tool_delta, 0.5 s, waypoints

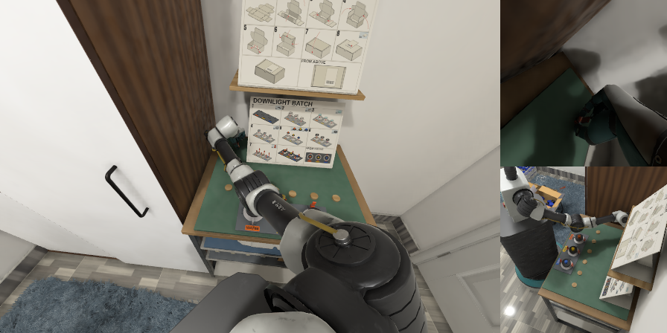R -44 560 701, 25 97 6, -3 -5 100, 7, tips 15 31 124, 15 62 126, 6 44 75, -10 40 66, -22 39 59. Base. Head -43 42. Camera 589, 3 72 70, 100 -4 0

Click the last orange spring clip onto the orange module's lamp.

R500500500500500500494t501517495i503481494m500500498r500501498l501501499 B500500500
